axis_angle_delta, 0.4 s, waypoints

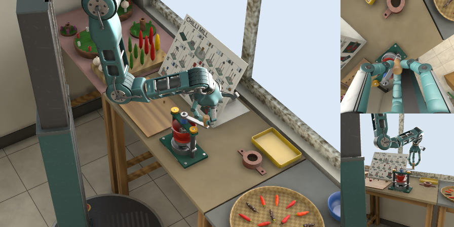R 407 -37 217, -1 2 -100, -73 -68 -1, 17, tips 0 -17 151, 14 8 152, -15 9 152. Base. Camera 38 -1448 1590, 12 72 -68, 99 -17 0

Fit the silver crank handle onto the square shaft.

position: -1.0 -0.9 0.0; rotation: 0.00 0.00 -1.00 7.9; gripper: 0.3; thumb: 0.0 2.4 -1.5; index: -3.0 -1.6 -2.2; middle: 3.1 -1.8 -2.4
